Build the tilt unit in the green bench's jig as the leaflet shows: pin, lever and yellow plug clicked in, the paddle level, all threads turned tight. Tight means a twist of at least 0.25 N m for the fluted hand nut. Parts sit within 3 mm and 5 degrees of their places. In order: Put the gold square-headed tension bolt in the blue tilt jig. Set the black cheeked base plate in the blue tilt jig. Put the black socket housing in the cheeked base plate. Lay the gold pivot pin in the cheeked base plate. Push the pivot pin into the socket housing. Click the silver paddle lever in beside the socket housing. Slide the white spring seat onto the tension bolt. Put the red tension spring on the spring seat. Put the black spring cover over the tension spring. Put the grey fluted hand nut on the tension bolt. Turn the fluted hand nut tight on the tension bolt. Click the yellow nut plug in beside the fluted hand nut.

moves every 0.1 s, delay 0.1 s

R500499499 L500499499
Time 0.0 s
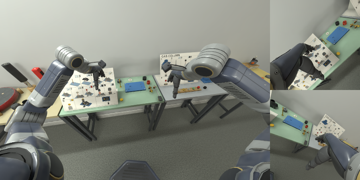C546 R548578336500600500507500600096t515488623i521606624m504606625r487607622l472604602e614556282 L445586359500600500493500400096t515512623i521394624m504394625r487393622l472396602e393580294 E504546

Rm500498500
Ri498500500m500481499r500489501l500498501
Ri496500500m500456485r500458494l502476507
Ri495500500m502444462r502436467l506446496
Rm502457456r503448447l507438468
Ri498500500m502481468r502475456l504461454
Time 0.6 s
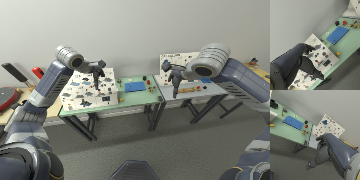C546 R547578336500600500507500600073t515488623i516605624m505548592r489543592l477551599e614556282 L445586359500600500493500400096t515512623i521394624m504394625r487393622l472396602e393580294 E504546

Rl502488462
Rm500499494
Rm500500495r500501495l501500494
Rl500500498 L496495494500502500500
L490487486500505500500
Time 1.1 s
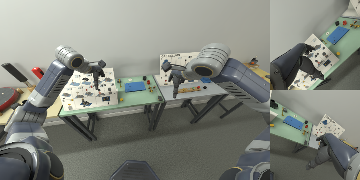C546 R547578336500600500507500600072t515488623i516605624m506544575r490540568l479539560e613556282 L444585358500600500492500400096t515512623i521394624m504394625r487393622l472396602e392580293 E504546

L482481476500507500500
L476478468500509500500e482494478
L473478464500510500500e476488469
L471481463500510500500e473485460
L470486462500511500500e475488453
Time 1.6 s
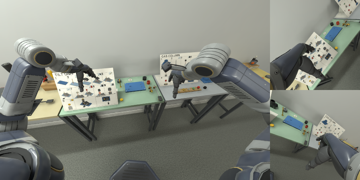C546 R548578336500600500507500600072t515488623i516605624m506544574r490540567l478539560e614556282 L432575342500600501475500403096t515512623i521394624m504394625r487393622l472396602e381575278 E504546

L470491460500511500500e480493449
L474495465500510500500e489501459
L480499474499508500500e494505470
L489502485499506500500e497502481
L496501494
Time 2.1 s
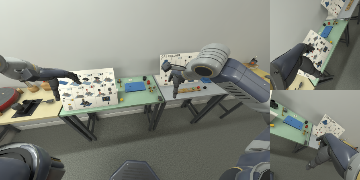C546 R548578337500600500507500600072t515488623i516605624m506544574r490540567l478539560e614556283 L419573327500600501459501409096t515512623i521394624m504394625r487393622l472396602e375575258 E504546

R501500499
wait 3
L500499498
hold
L501499498
hold
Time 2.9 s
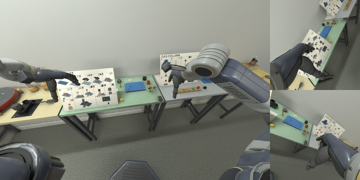C546 R548578337500600500507500600072t515488623i516605624m506544574r490540567l478539560e614556283 L419573326500600500459500409096t515512623i521394624m504394625r487393622l472396602e375575257 E504546

hold
hold
B502502499
B507508498
B514517496
B521525493
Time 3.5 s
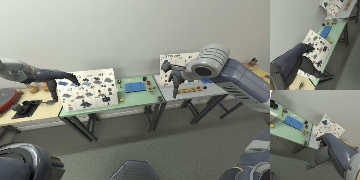C546 R547578337500600500507500600072t515488623i516605624m506544574r490540567l478539560e613556283 L419573327499600501459500409096t515512623i521394624m504394625r487393622l472396602e375575258 E504546

B528532491
B533537490
B537542488
B540546487
B542548486
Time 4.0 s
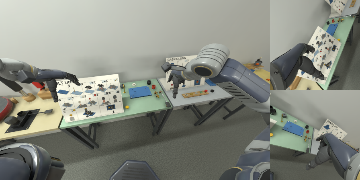C546 R548578337500600500507500600072t515488623i516605624m506544574r490540567l478539560e613556283 L419573327500600500459500409096t515512623i521394624m504394625r487393622l472396602e375575258 E504546

B543549486
B542549486
B541547487
B538544488
B534540489
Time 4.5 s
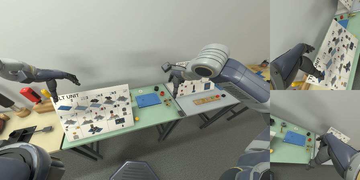C546 R548578336500600500507500600072t515488623i516605624m506544574r490540567l478539560e614556282 L419573326500600500459500409096t515512623i521394624m504394625r487393622l472396602e376575257 E504546

L502498497500500500500 B530534490
L502498497 B524527492
B517520495
B510512497
hold
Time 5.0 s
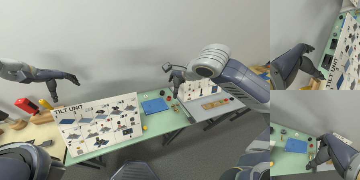C546 R548578336500600499507500600072t515488623i516605624m506544574r490540567l478539560e615556281 L419573326500600500459500409096t515512623i521394624m504394625r487393622l472396602e376575256 E504546

hold
hold
hold
hold
hold
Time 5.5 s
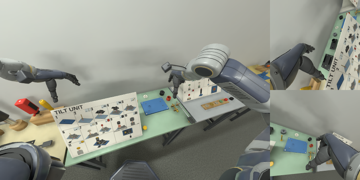C546 R547578337500600500507500600072t515488623i516605624m506544574r490540567l478539560e613556283 L419573326500600500459500409096t515512623i521394624m504394625r487393622l472396602e375575258 E504546

hold
hold
hold
hold
hold
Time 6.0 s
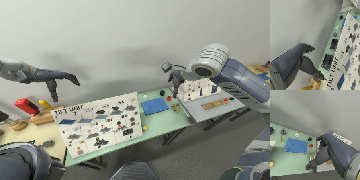C546 R548578337500600500507500600072t515488623i516605624m506544574r490540567l478539560e614556283 L419573326500600500459500409096t515512623i521394624m504394625r487393622l472396602e375575258 E504546

hold
R493503502500493500500t500508501i499492501
R486508505500486500500t500512501i499489501
R478514508500480500500t500513501i500488501
R472520511500475500500t500513500i500487500
R468525512500474500500t500513500i500487500e491520510
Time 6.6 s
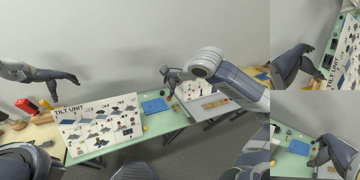C546 R540583340501600499483501599053t515500624i515593625m506544574r490540567l478539560e611562286 L419573326500600500459500409096t515512623i521394624m504394625r487393622l472396602e375575258 E504546

R466528513501474501500t500513500i500487500e488520511
R465532513501474501500t500513500i500487500
R464535513501474501500t500511500i500488500
R465536513500473501500t500509500i500488500
R466538513500473500500t500508500i500495500
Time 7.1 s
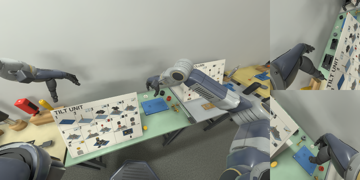C546 R523598347500600500441500581027t515518624i515575625m506544574r490540567l478539560e604572292 L419573326500600500459500409096t515512623i521394624m504394625r487393622l472396602e375575258 E504546

R468539512501474500500t500507500i500495500e476519513
R470538511501475501500t500503500e476516512
R477530508501479501500t500499500i500499500
R485521505501485501500t500506499i500493499m500500499r500500498l501500499
R493510502500493501500t500502500i500499500m501500500r500500499l501500500
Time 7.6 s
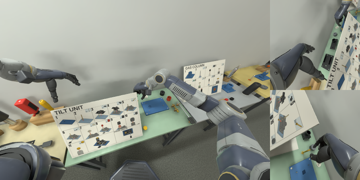C546 R505619354500600500410501543016t515525624i515568625m506543574r490540567l478539560e590582299 L419573326500600500459500409096t515512623i521394624m504394625r487393622l472396602e375575257 E504546

R499503499500498500500t500506499i500494499m500500499l500500499
Rt500499500i500502500m500500501l500500501
hold
hold
hold
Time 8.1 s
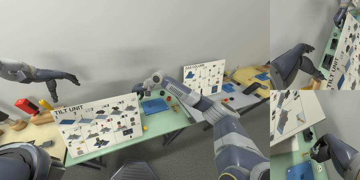C546 R504621354500600500408500539012t515528624i515566625m506543574r490540566l479539560e589583300 L419573326500600500459500409096t515512623i521394624m504394625r487393622l472396602e375575257 E504546

R501499499
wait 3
R501499499
R502498499
hold
R501499498
hold
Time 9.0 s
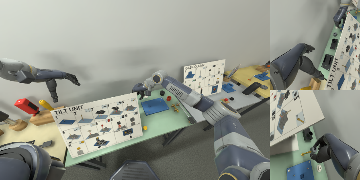C546 R504621354500600500408500539012t515528624i515566625m506543575r490540566l479539560e589583300 L419573326500600500459500409096t515512623i521394624m504394625r487393622l472396602e375575257 E504546

hold
R501505499
R501510500
R501514500
R501515500
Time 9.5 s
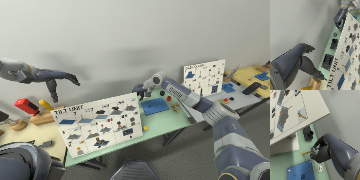C546 R504625354500600500408500539012t515528624i515566625m506543575r490540566l479539560e589585299 L419573326500600500459500409096t515512623i521394624m504394625r487393622l472396602e375575257 E504546

R501514499
R501512498
R501509499
R501506499
R500503499e500499500
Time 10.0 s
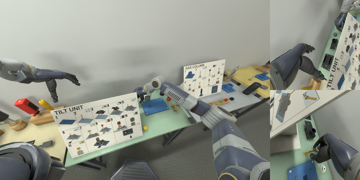C546 R504631355500600500408500539012t515528624i515566625m506543575r490540566l479539560e588588298 L419573326500600500459500409096t515512623i521394624m504394625r487393622l472396602e375575257 E504546

Re501497501
hold
hold
L501499499
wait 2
R501500499
R501500500
hold
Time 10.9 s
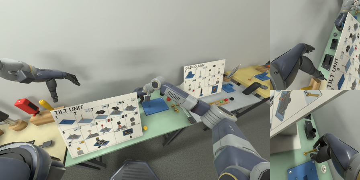C546 R504632355500600500408500539012t515528624i515566625m506543575r490540566l479539560e589587298 L419573326500600500459500409096t515512623i521394624m504394625r487393622l472396602e375575257 E504546

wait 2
Rt500504500i500497500
hold
Rt500504500i500497500
Rt500503500i500497500
Rt500503500i500497500
Rt500503500i500496500
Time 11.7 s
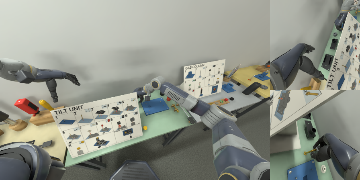C546 R504632355500600500408500539005t515533624i516562625m506543574r490540566l479539560e588587298 L419573326500600500459500409096t515512623i521394624m504394625r487393622l472396602e375575257 E504546

Rt500503500i500496500
Rt499503500i500496500
Rt500503500i501496500
Rt500503500i501496500
Rt500502500i500496500
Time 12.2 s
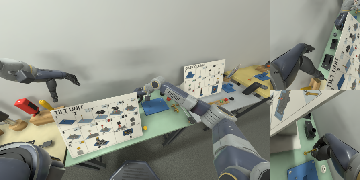C546 R504632355500600500408500539000t515536624i516557625m506543574r490540566l479539560e588587298 L419573326500600500459500409096t515512623i521394624m504394625r487393622l472396602e375575257 E504546

Rt500503499i500497499m500500499l500500499
Rt501507498i501494498m500500497r500500497l500500497
R501500499l501500497
Rt501508498i501493498m500500497r500500497
Rm500500497r500500497l501501497
Rm500500497
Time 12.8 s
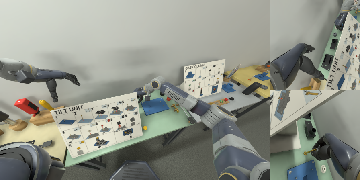C546 R504632355500600500408500539000t515537624i516556626m506544571r490540563l479539557e588587298 L419573326500600500459500409096t515512623i521394624m504394625r487393622l472396602e375575257 E504546

Rm500500497r500500497
Rm500500497r500501497l500500498
R501498499
R501496499m500500497l500501498
R501490499
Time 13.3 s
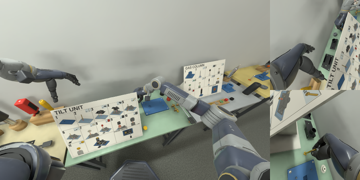C546 R504631355500600500408500539000t515537624i516556626m506544567r490541559l479540553e588587298 L419573326500600500459500409096t515512623i521394624m504394625r487393622l472396602e375575257 E504546

R501482499m500501498r500501499
R506479499500496501500
R513482500499489503500
R520487502498485505500
R523490503497484505500
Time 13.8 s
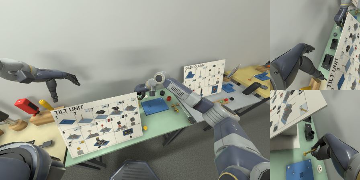C546 R509622355496600498403497526000t515537624i516556626m506545565r490542558l479541552e590585298 L419573326500600500459500409096t515512623i521394624m504394625r487393622l472396602e375575257 E504546

R523493502497484504500
R523496502497485504500e499495503
R524499503497485504500e497493505
R524501503497484504500
R523504502497484504500
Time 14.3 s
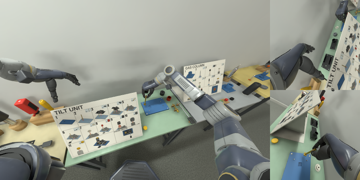C546 R522621357490599490401489496000t515537624i516556626m506545565r490542558l479541552e589583300 L419573326500600500459500409096t515512623i521394624m504394625r487393622l472396602e375575257 E504546

R522507502496484503500
R518508502497486502500
R513507501498489502500
R508504500498494501500
R503501499499498500500
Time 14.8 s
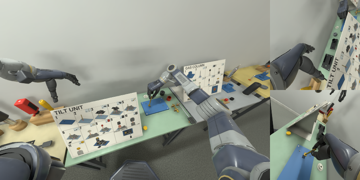C546 R530624358488598482405483475000t515537624i516556626m506545565r490542558l479541552e582580304 L419573326500600500459500409096t515512623i521394624m504394625r487393622l472396602e375575257 E504546

hold
hold
hold
hold
R502504500498499500500
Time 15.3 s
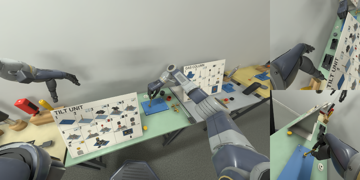C546 R530625358488598482405484475000t515537624i516556626m506545565r490542558l479541552e582580304 L419573326500600500459500409096t515512623i521394624m504394625r487393622l472396602e375575257 E504546

R502507500496498501500
R501507499497498501500
R501506499
R501504499
R501502499
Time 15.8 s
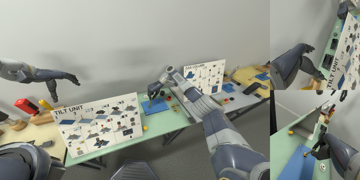C546 R531628358488597478405482473000t515537624i516556626m506545565r490542558l479541552e578580306 L419573326500600500459500409096t515512623i521394624m504394625r487393622l472396602e375575257 E504546

R502501501
R503500503501500500500
R503499503502500499500
R502499502503500498500
R501500499504500498500
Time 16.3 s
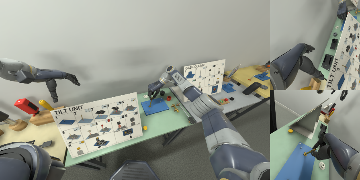C546 R531629360489597480405483473000t515537624i516556626m506545565r490542558l479541552e576579307 L419573326500600500459500409096t515512623i521394624m504394625r487393622l472396602e375575257 E504546

R500500496504500499500
R499500494504500498500
R498500493504500497500
R497501492505500497500
R497501491506500498500e514503492
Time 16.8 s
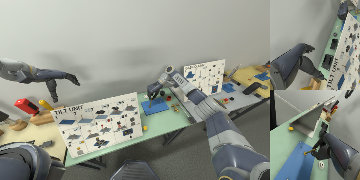C546 R530629358494599489405491472000t515537624i516556626m506545565r490542558l479541552e583582303 L419573326500600500459500409096t515512623i521394624m504394625r487393622l472396602e375575257 E504546

R497500492505501498500
R498499493504500498500
R499500495
R500500498501500500500
hold
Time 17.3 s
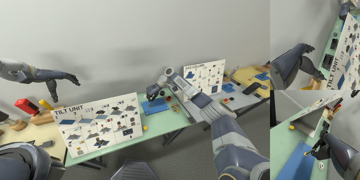C546 R529630356497600495404495471000t515537624i516556626m506545565r490542558l479541552e587583301 L419573326500600500459500409096t515512623i521394624m504394625r487393622l472396602e375575257 E504546

hold
hold
Rt500503499i501496499
Rt500499500i500499500
Rt500498500i500501500
Rt500497500i499503500
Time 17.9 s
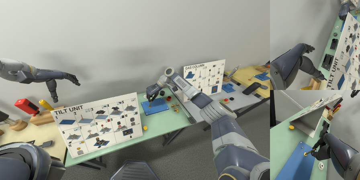C546 R529630356496600495404495471000t515536624i516556626m506545565r490542558l479541552e587583301 L419573326500600500459500409096t515512623i521394624m504394625r487393622l472396602e375575257 E504546

Rt500497500i499504500
Rt500493500i499509500m500500502r500500502l500500502
Rt500492500i499509500m500498504r500499504l500500503
Rm500499503l500500503
Rm500498505r500500504l501498504
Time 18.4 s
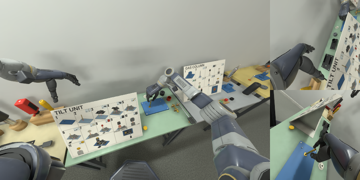C546 R529630356496600495404495471012t515527624i515566626m507543568r490541561l478541555e587583301 L419573326500600500459500409096t515512623i521394624m504394625r487393622l472396602e375575257 E504546

Rr500500503
Rm500499504l500499503
Rr500500502l500500502
Rm500501502
hold
Rr500499501
Rm500501501
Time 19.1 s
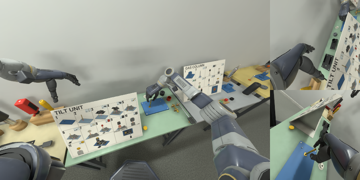C546 R529630356496600495404495471014t515526624i515567626m507543573r490541565l479539559e587583301 L419573326500600500459500409096t515512623i521394624m504394625r487393622l472396602e375575257 E504546

R501496498
R501490498
R501481499
R501473499
R501475498
hold
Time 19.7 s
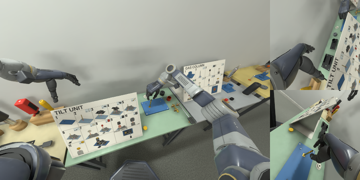C546 R529622356496600495404495471014t515526624i515567626m507544574r490540566l479539559e588581301 L419573326500600500459500409096t515512623i521394624m504394625r487393622l472396602e375575257 E504546

R501497499
hold
hold
Rt500499500i500502500m499500501
Rt500491502i500511502m499501510
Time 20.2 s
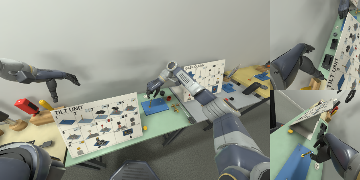C546 R529619356496600495404495471014t515526624i515567626m507544574r490540566l479539559e588579302 L419573326500600500459500409096t515512623i521394624m504394625r487393622l472396602e375575257 E504546

Rt500478502i504525501m498514535
Rt500468499i507532498m498537547
Rt500470497i507526497m499558539
Ri506515497m502545517
Ri503506499m502529503
